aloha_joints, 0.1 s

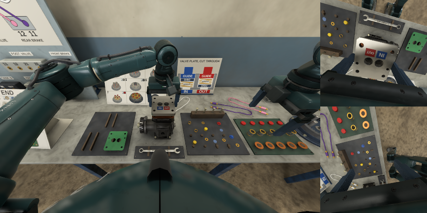R joints 72 81 -52 125 99 -107 -47, 333 -348 1046, 0 0 -100, -100 -1 0, 110. L joints 88 11 -81 89 88 -99 78, 443 -14 999, 0 1 -100, -1 100 1, 99. Torso joints 395. Base. Head 0 46. Camera 111 0 1324, 70 0 -72, 0 -100 0
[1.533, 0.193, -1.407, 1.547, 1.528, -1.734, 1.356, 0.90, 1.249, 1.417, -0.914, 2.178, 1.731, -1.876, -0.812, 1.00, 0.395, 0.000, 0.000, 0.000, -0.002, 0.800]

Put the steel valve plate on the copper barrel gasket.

[1.519, 0.196, -1.413, 1.555, 1.515, -1.724, 1.359, 0.80, 1.248, 1.419, -0.913, 2.181, 1.732, -1.874, -0.811, 1.00, 0.395, 0.000, 0.000, 0.000, -0.003, 0.798]
